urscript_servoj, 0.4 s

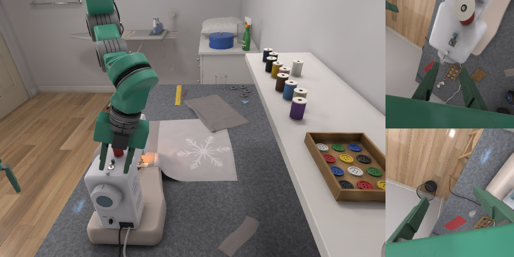R joints 0 -47 23 121 139 120 139, 228 -238 223, 0 0 -100, 0 100 0, 104. L joints -13 -10 62 52 72 -136 42, 453 49 330, -14 -32 -94, 44 83 -35, 46. Torso joints 578. Base. Camera 936 -46 738, -69 47 -55, 58 81 -3
servoj([0.0076, -0.8217, 0.3983, 2.1156, 2.4314, 2.0860, 2.4252]) # right
rq_move(0) # right
servoj([-0.2238, -0.1672, 1.0825, 0.9032, 1.2587, -2.3784, 0.7392]) # left
rq_move(143) # left
set_torso([0.578])
set_base([0.000, 0.000, 0.0000])

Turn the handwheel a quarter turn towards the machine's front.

servoj([0.0091, -0.8216, 0.3985, 2.1146, 2.4320, 2.0878, 2.4228]) # right
servoj([-0.1882, 0.3350, 0.7957, 0.4826, 1.4171, -2.4148, 0.5398]) # left
set_base([0.000, 0.000, 0.0004])
